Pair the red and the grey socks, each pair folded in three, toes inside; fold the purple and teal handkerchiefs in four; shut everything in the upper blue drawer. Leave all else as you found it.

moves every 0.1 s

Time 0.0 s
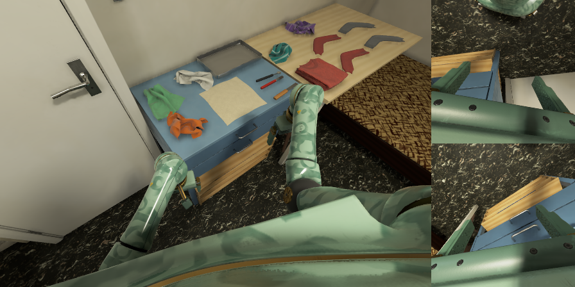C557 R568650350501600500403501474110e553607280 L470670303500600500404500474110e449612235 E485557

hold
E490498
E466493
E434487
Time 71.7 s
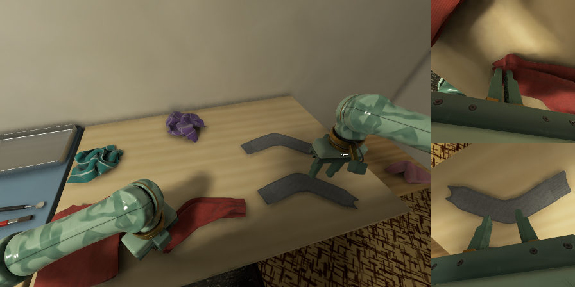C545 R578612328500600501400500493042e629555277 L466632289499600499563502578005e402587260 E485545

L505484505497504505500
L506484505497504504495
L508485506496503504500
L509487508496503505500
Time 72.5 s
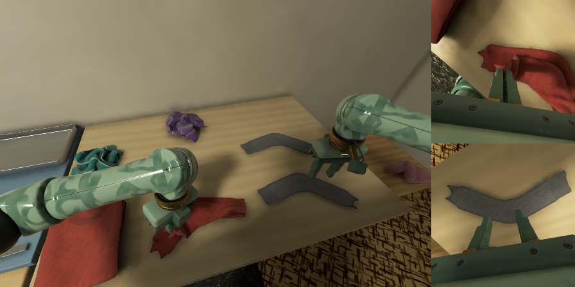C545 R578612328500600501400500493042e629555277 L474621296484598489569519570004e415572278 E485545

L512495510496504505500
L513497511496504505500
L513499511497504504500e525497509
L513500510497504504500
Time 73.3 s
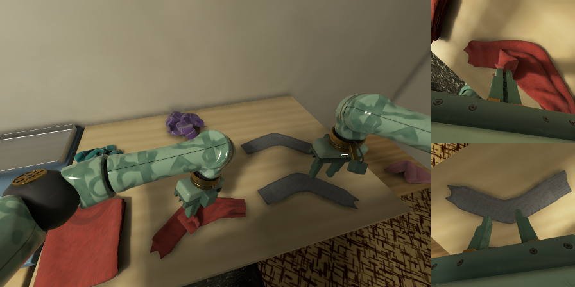C545 R578612328500600501400500493042e629555277 L485622305469593481573536558004e436566285 E485545

L508509507497504504500
L507511505497504504500
L505512504497504504500
L504512503498504504500
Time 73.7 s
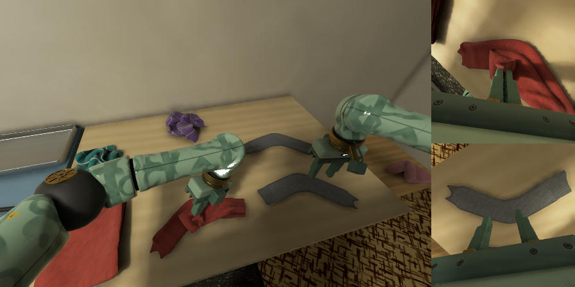C545 R578612328500600500400500493042e629555277 L488627307462590477573544552004e446567285 E485545

L502507502499502503500
hold
hold
hold
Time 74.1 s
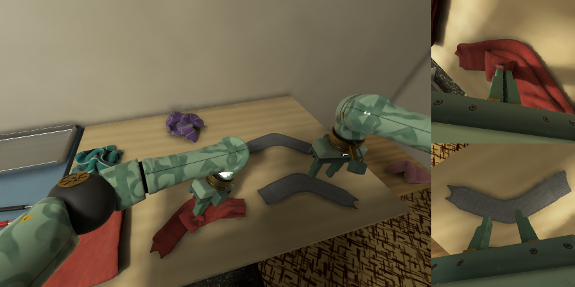C545 R578612328500600500400500493042e629555277 L488629308459588477573547550004e449568285 E485545

hold
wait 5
L501499500500500500510
L502499500500500500511
L503499501
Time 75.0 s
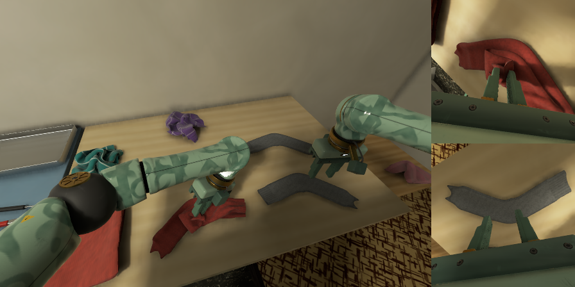C545 R578612328500600500400500493042e629555277 L489629308459588477573547550015e450568285 E485545

L502499501500500500508
L502498501
L502498501500501500508
L502498500
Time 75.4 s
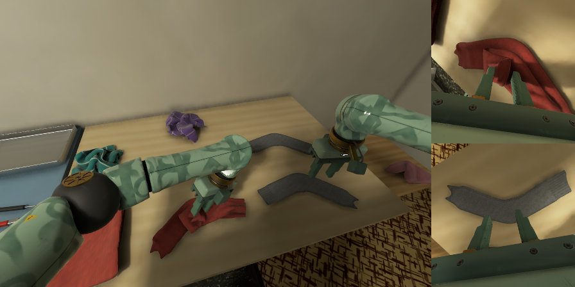C545 R578612328500600500400500493042e629555277 L490629309459588477573547550031e451568285 E485545

L502499500500500500500
hold
L500499500
hold
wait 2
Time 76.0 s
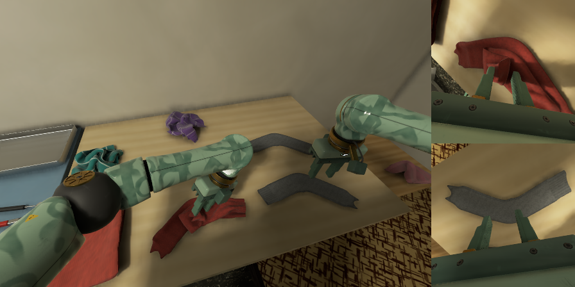C545 R578612328500600500400500493042e629555277 L490628309459588477573547550031e452568285 E485545

L492496494503500494500
L484491489507500488500
L479488487508500486500
L480489486507500486500
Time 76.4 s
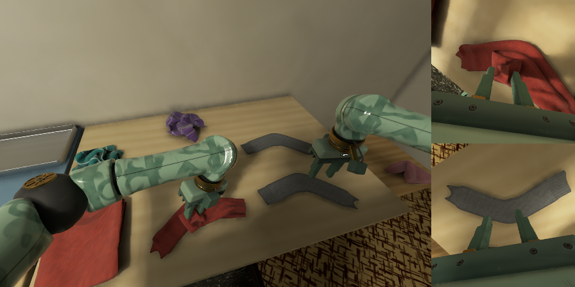C545 R578612328500600500400500493042e629555277 L485625305472595485579531553031e434569284 E485545

L481496486507500486500e451519481
L481502486507500486500e455527474
L480505485507500486500e459528469
L482506486507500487500e464526466
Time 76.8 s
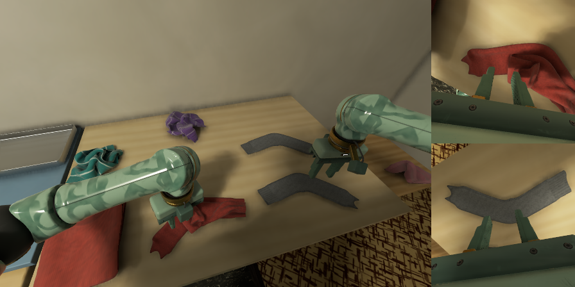C545 R578612328500600500400500493042e629555277 L476625299493600497583508555031e414579273 E485545

L489508491504500492500e480519475
L496511496e495512488
L500512499e502509494
L502510500
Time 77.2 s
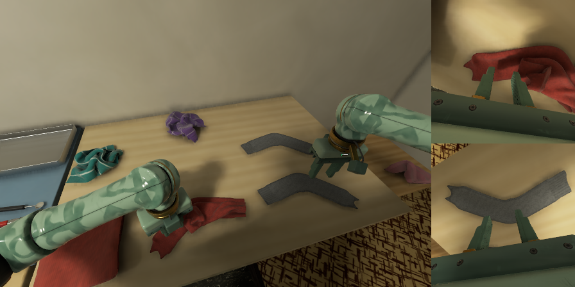C545 R578612328500600500400500493042e629555277 L473629297500600500583500555031e409585266 E485545

L507505503
L512502507
L515500509
L515499509
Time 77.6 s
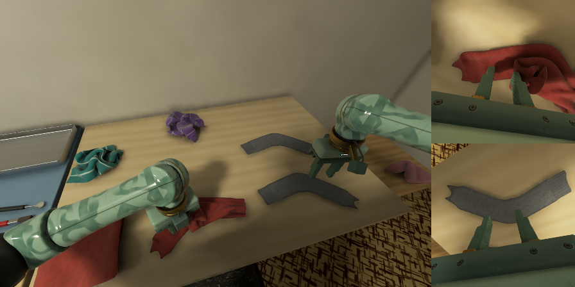C545 R578612328500600500400500493042e629555277 L478631300500600500583500555031e414586268 E485545

L515499508
L515499508
L515499509
L515500509
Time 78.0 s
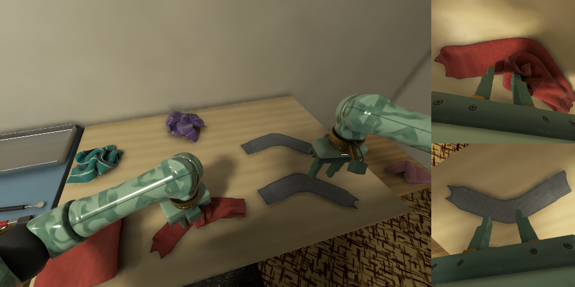C545 R578612328500600500400500493042e629555277 L484631304500600500583500555031e421586272 E485545

L515500508
L515499508e517502504
L515499508
L515499508
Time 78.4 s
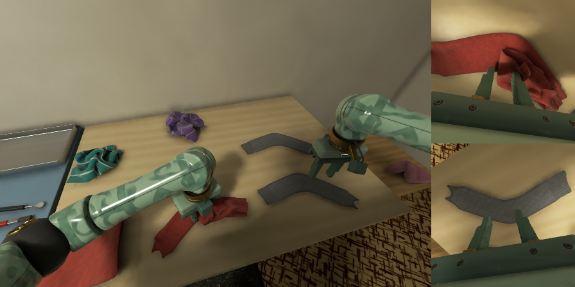C545 R578612328500600500400500493042e629555277 L491631307500600500583500555030e428586274 E485545

L514498508
L513498507
L513497507
L512495507
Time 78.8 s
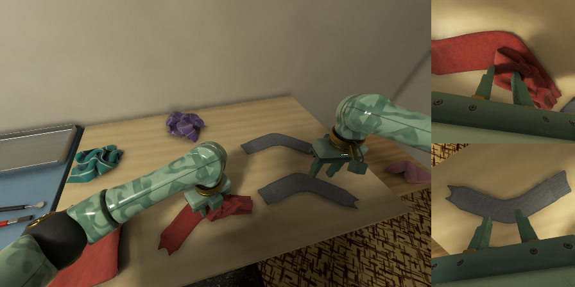C545 R578612328500600500400500493042e629555277 L497630311500600500583500555030e435584276 E485545

L509484504
L504474500501499500503
L489481490500496500500
L474495480500493500500
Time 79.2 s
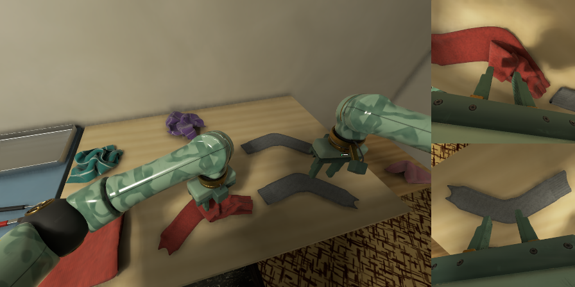C545 R577612328500600500400500493042e629555277 L498622310500600500582500558034e433579279 E485545

L467502476500492500500e463506489
L467503475499492500500e464506486
L467503475499492500500e464502485
L467503475499492500500e464500484
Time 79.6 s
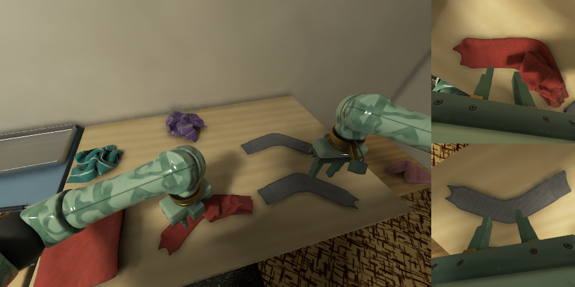C545 R578612328500600500400500493042e629555277 L484623300500600501574499567034e417581273 E485545

L467503475499492500500e465500482
L467503474499492501503e466500480
L467502474499492501500e467499478
L469502476499492500500e470499477
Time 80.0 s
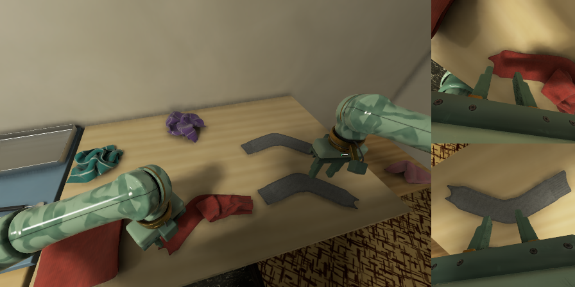C545 R578612328500600500400500493042e629555277 L469624290500600501565499576037e402581265 E485545

L480502485499495500500
hold
hold
hold
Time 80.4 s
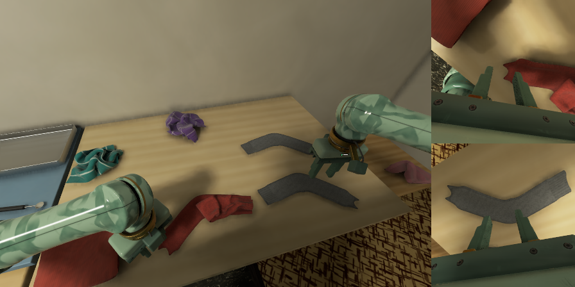C545 R578612328500600500400500493042e629555277 L464625286500600500562500578037e397581261 E485545

hold
hold
hold
hold
R500496499e499498500 L500495499e498488503
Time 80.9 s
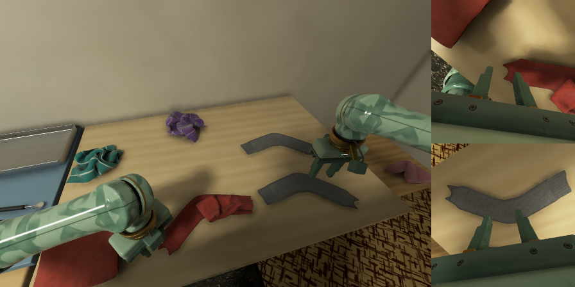C545 R578612328500600500400500493042e629555277 L464625286500600500562500578037e397581261 E485545

R500489499e499492499 L500489499e496473505
R500482499e499484498 L500483500e496463504
R500477499e499480499 L499478499e497459503
R500473500e499478499 L499473499500499500500e497458503
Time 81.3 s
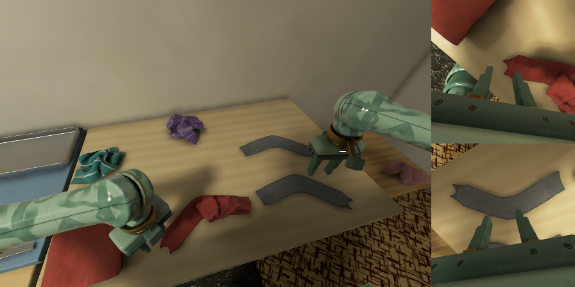C545 R577611331500600501400500493042e628555279 L464624289500600500562500578037e395572266 E485545

R500476500e499480499 L500475500e499464501
R500479500e499482498 L500479500500500500500e501470498
R500479499e499481498 L500479499e501470498
R500480499e499481498 L500480499e501472498
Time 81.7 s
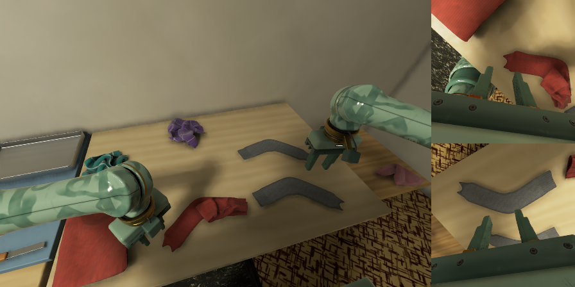C545 R576610334500600500400500493042e626556282 L463623292500600501562500579037e394566269 E485545

R500481500e499482498 L500481500e501473497
R500480500e499480498 L500480500e501472497
R500477500e499478499 L500477500e501469498
R500478499e499479499 L500479499e501470498
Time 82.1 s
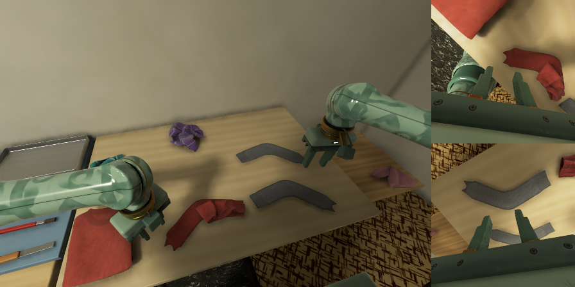C545 R575610337500600500400500493042e625556284 L462623295500600501562500579037e394563271 E485545

R500479499e499479499 L500479499e501470498
R500482500e499479499 L500481500e501471498
R499486500e498481499 L500485500e502475498
R500492500e499488500 L500492500e501483499
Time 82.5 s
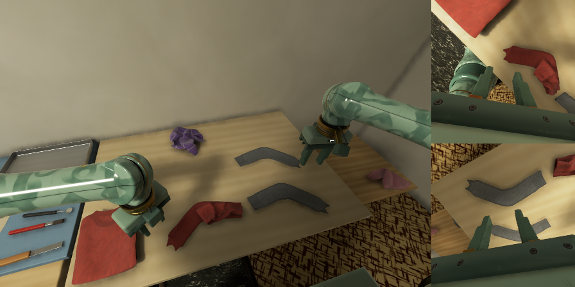C545 R574612340500600500400500493042e624557286 L461625298500600501562500579037e394560273 E485545

Le500492501
hold
R500499500
hold
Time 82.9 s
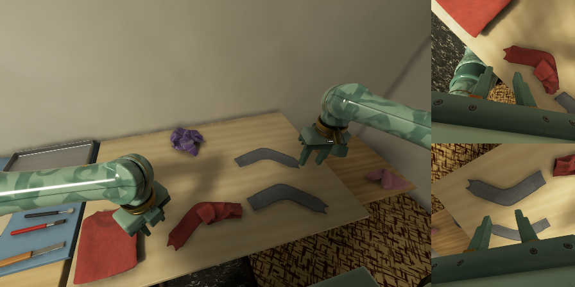C545 R574613340500600500400500493042e624557286 L461625298500600501562500579037e394559273 E485545

hold
R491508497500492500500 L494500498499499500500
R481516495500485500500 L488501498499497500500
R477519494500482500500 L484501498500496500500
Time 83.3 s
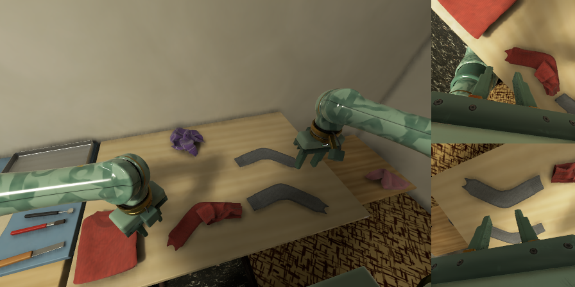C545 R570616339500600500402500482042e622559288 L459625298500600500560500580037e392559272 E485545

R478518494500482500500 L482501497500496500500
R479518494500482500500 L481501497500496500500
R479519494500482500500 L480502497500496500500
R478519494500482500500 L478502497500495500500
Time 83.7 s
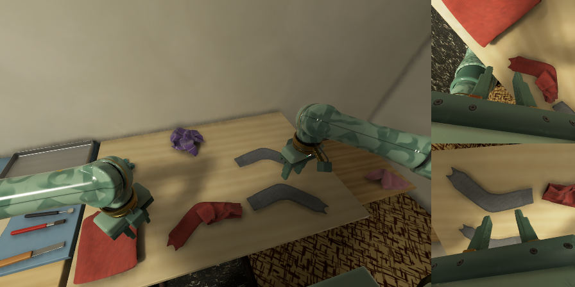C545 R561625337500600500410500456042e617566291 L450626297500600500555500583037e386559266 E485545

R478519494500482500500 L476502497500495500500
R478518494501482501500 L476502497500495500500
R478518494501483501500 L476502496500495500500
R478519494500483500500 L475502496500494500500
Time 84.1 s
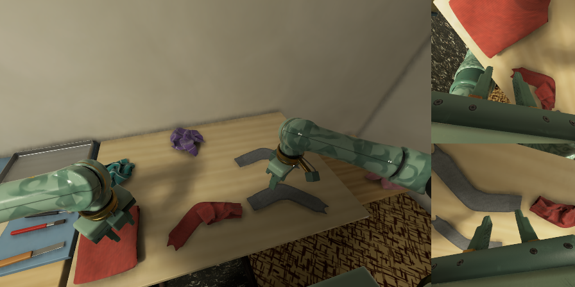C545 R551633334500600500426500433042e611574293 L440627295500600500548500587037e380558258 E485545

R479519495500482500500 L475502497500494500500
R479519494500482500500 L475502497500494500500
R479519494500482500497 L476502496500495500500
R478518494501482501500 L477502496500495500500
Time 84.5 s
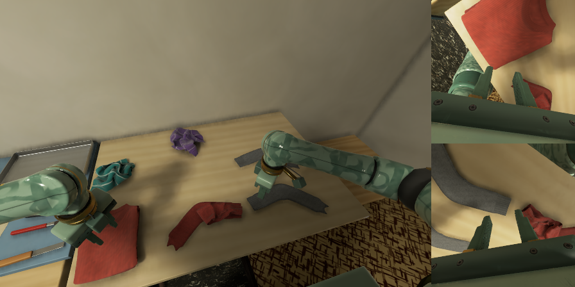C545 R542642332500600499447500415039e603581295 L429628294501600500541500591037e374557249 E485545

R478518494501482501500 L477502497500495500500
R478518494500483500500 L478502497500495501500
R479519495500483500500 L479502497500495501500
R479519494500482500500 L480501498500496500500
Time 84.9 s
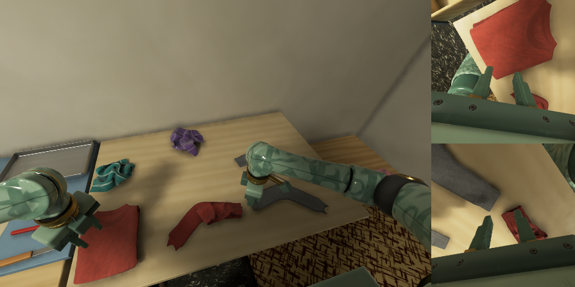C545 R532651330500600499472500404039e595587296 L419629293500600500533500594037e371556242 E485545

R479518494500482500500 L482501498500496500500
R478518494501482501500 L484501497500496500500
R480517495501484501500 L486501498500497500500
R488510497500490500500 L492500499
